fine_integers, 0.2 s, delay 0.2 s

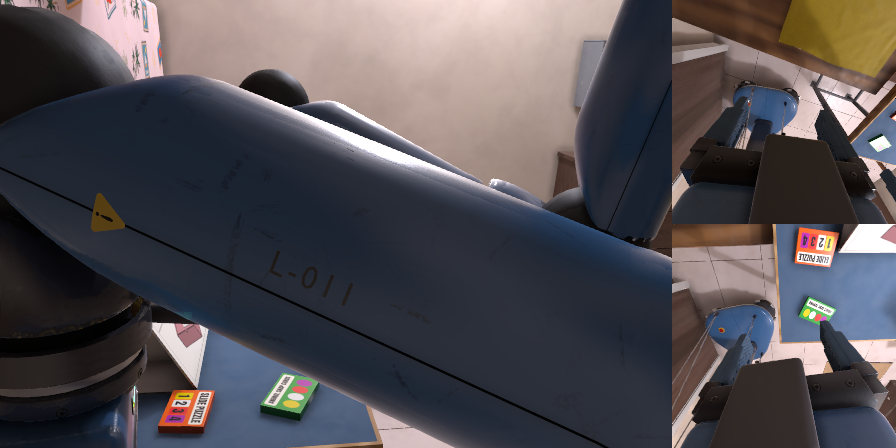R 377 -424 180, 0 0 -100, 0 -100 0, 94. L 529 -85 215, 0 0 -100, 0 -100 0, 94. Base. Camera 488 135 467, -29 -91 -30, -95 30 3
37720,-42359,18041,31411,-9,11,9400,52857,-8525,21469,31411,-19,3,9400,0,0,0

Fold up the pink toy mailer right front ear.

37733,-42400,17992,31415,-6,11,9400,52869,-8566,21432,31419,-21,8,9400,-693,-3683,-40
